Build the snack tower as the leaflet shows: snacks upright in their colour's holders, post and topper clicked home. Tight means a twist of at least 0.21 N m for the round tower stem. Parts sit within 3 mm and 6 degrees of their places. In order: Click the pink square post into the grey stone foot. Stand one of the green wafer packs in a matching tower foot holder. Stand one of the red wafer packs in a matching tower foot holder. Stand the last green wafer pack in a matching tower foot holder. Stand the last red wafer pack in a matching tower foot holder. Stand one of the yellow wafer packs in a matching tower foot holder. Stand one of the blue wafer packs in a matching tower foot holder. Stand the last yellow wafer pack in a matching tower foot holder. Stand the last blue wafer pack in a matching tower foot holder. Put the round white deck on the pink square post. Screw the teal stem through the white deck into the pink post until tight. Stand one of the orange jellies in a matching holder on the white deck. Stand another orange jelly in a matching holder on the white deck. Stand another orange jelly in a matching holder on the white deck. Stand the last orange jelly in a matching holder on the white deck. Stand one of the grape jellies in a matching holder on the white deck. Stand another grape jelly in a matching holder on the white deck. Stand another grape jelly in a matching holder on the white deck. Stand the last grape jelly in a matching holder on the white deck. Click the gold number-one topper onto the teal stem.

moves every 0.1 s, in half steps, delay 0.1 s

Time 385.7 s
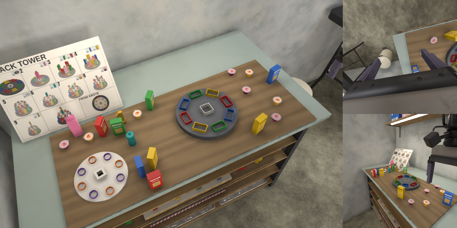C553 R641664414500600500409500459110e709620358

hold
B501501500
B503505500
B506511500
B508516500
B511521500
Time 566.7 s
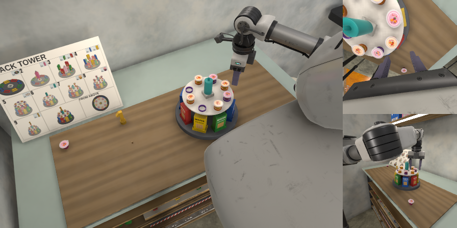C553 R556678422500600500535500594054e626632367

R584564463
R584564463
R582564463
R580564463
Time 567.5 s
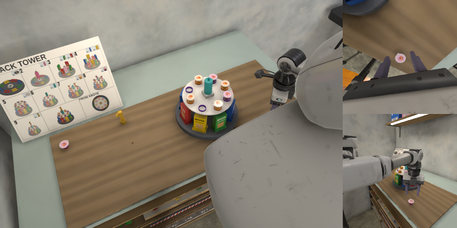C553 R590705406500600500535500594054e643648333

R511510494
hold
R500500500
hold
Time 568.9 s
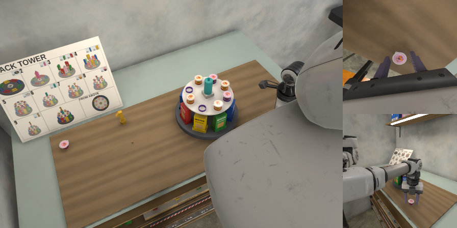C553 R594714404500600500535500594054e643652329

hold
hold
hold
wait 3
R498484500500500500496
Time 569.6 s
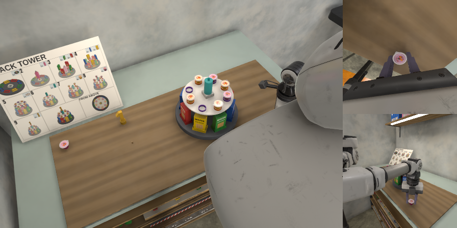C553 R594714404500600500535500594035e643652329

R498464500
R494434499e501474504
R486410498
R471402498
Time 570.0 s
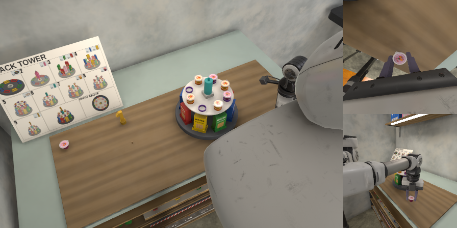C553 R593706404500600500535500594034e643649329

R453404496
R433416495
R416434493
R402452493
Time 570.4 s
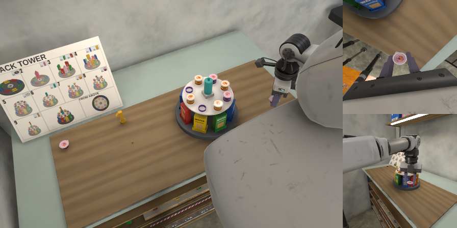C553 R584686403500600500535500594034e642638335

R394466492
R392474490
R392478490
R392478490
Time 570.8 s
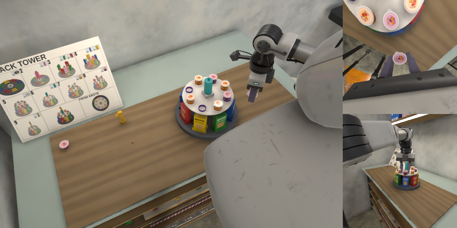C553 R561677402500600500535500594034e635629351

R390478491
R390484492
R394496492500500500500
R410518492
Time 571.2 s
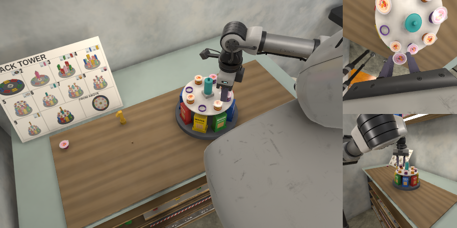C553 R537673400500600500535500594034e621621369

R433536495
R461538497
R486530500
R498516500
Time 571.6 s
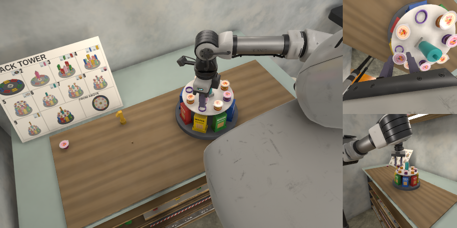C553 R522679399501600500535500594034e610619381

hold
hold
R500504500
R500510502
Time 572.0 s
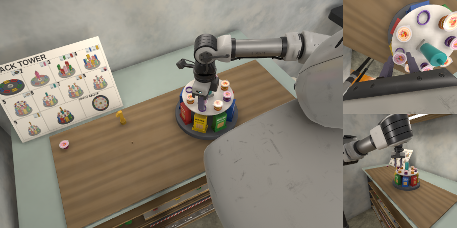C553 R522681399500600500535500594034e610620381

R498514502
R500516500
R500512500
R500506500500500500514
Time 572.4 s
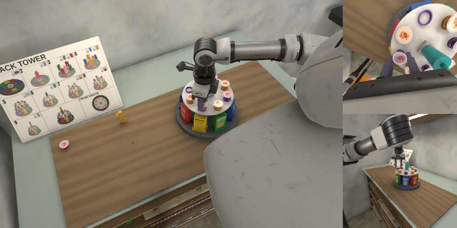C553 R522684399500600500535500594034e610621382

R500502500
hold
hold
hold
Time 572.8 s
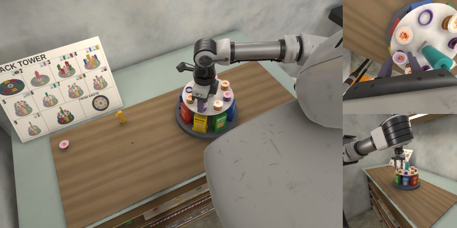C553 R521685399500600500535500594048e610622382

hold
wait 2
R500486500
R496468499500500500506
R479444497500498500500
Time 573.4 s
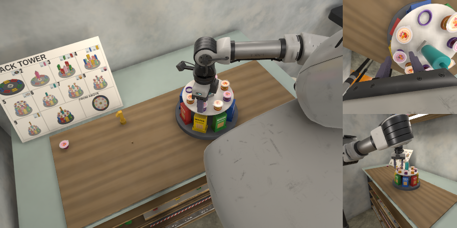C553 R521682399500600500535500594048e610621382

R457432494500494500500
R426454492500492500500e435494543
R404486489500492500500e412518564
R395512486500492500500e401516562
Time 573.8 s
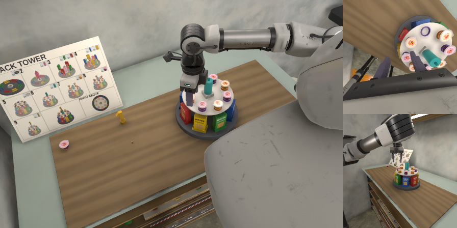C553 R510672397500600500531500595054e601617386

R397526485500492500500e400508550
R397532485500492500500
R397534487500494502500
R397536487502494502500
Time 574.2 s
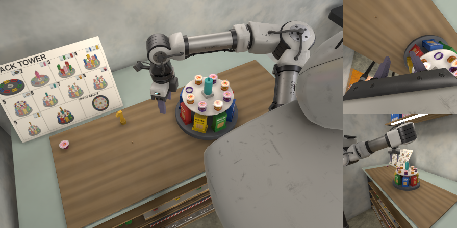C553 R487677394501600499525500597054e579619398

R397534485500492502500
R397534485500492502500
R397534487500492502500
R398534489502492502500
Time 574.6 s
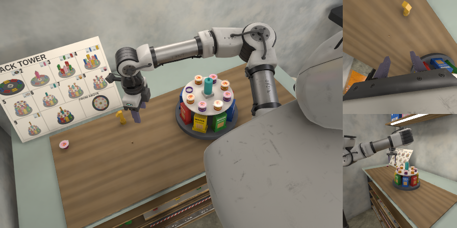C553 R464685391501600500520500598054e556622402

R397534487500492502500
R397534487500492502500
R397534487500492502500
R397534487500492502500
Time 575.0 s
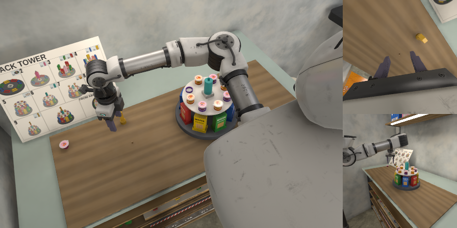C553 R442692388501600500514500599054e533627401

R398534489502492502500
R397534487502492502500
R395534488500492502500
R396534490500492502500
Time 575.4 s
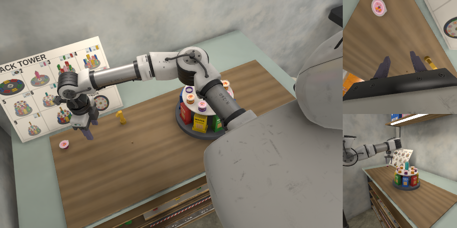C553 R420700385501600500508500600054e511634394

R398532489502492502500
R406530490502494502500
R420526492501494504500
R443518496
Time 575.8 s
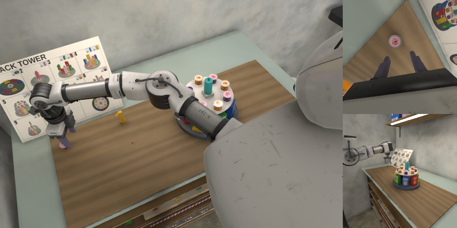C553 R399707382501600500502500600054e490641379

R466512499
R484506502
R496502503
hold
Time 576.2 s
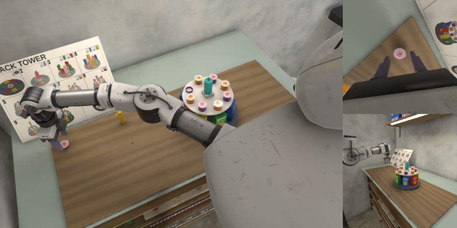C553 R392709382500600500501500600054e482645370

hold
R498516500
R498530498
R498532498
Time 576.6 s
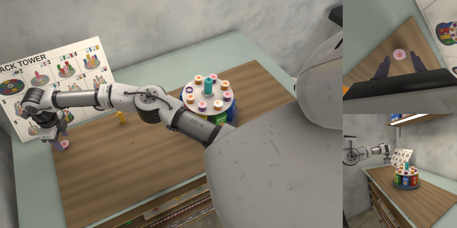C553 R392711382500600500501500600054e482645370

R500524500
R500514500
R500506502
hold
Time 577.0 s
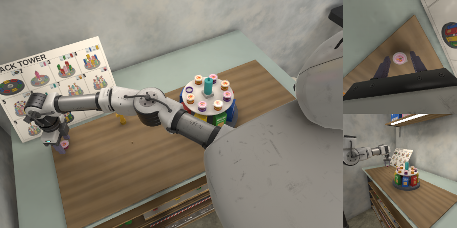C553 R392716382500600500501500600054e481648370

R500500500500500500479
hold
hold
hold
hold
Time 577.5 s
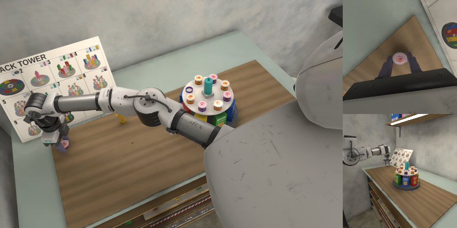C553 R392716382500600500501500600035e481648369

hold
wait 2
R504486501500498500496
R515470506500496500500
R544460514500488500500
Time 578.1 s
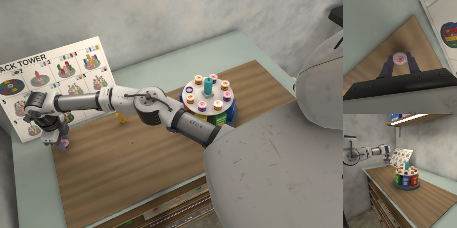C553 R393714382500600500500500600035e482648370

R574458524500478498500
R591462532500472498500
R597466533500470498500
R601470533500470498500
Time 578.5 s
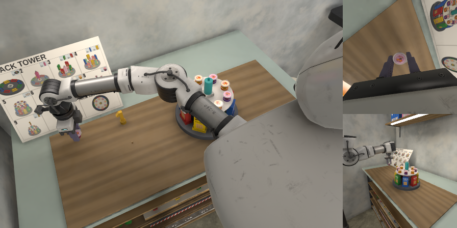C553 R408705388500600501484499599035e496640385

R603470533500470498500
R602472535498470498500
R602472535498470498500
R602472535500470498500
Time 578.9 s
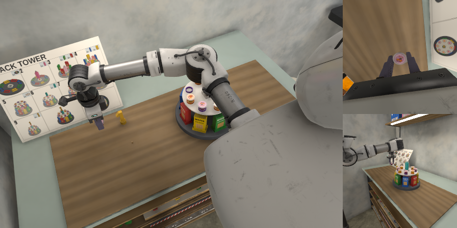C553 R430698395499600500462500592035e518635397

R601470533500470498500
R601472533500470498500
R602472535500470498500
R602470535500472498500
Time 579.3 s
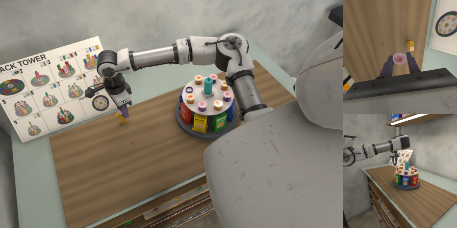C553 R452692402500600501442499582035e540630403

R600470535498472498500
R602472535498470498500
R602472535500470498500
R600470535500470500500
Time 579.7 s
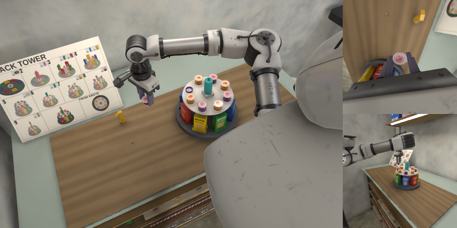C553 R474685410500600500426500567035e561628403

R599470533500470500500
R599474533500472498500
R597478533500472498500
R589488532500474498500
